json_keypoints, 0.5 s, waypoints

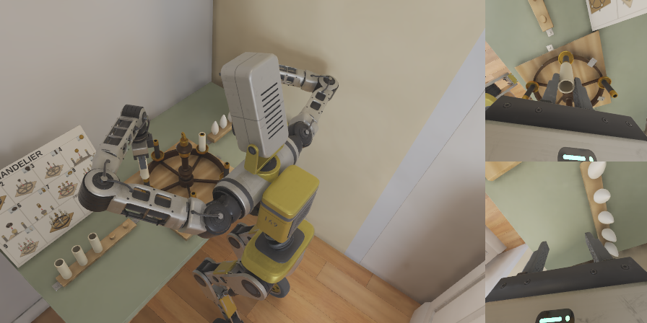R 351 -380 184, 0 0 -100, 99 -17 0, 71. L 420 153 232, 0 0 -100, 82 -58 0, 27. Base. Camera -284 627 1147, 36 -57 -74, -79 -61 8
{"right": {"points": [350.9, -379.4, 303.7, 306.6, -372.2, 183.5, 396.0, -387.7, 183.9]}, "left": {"points": [419.5, 152.9, 352.1, 438.9, 139.2, 232.1, 400.5, 166.3, 232.1]}, "base": [0.0, 0.0, 0.000]}

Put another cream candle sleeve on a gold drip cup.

{"left": {"points": [419.7, 153.8, 340.6, 429.7, 138.1, 220.6, 408.6, 168.9, 220.6]}, "base": [0.1, 0.0, 0.000]}
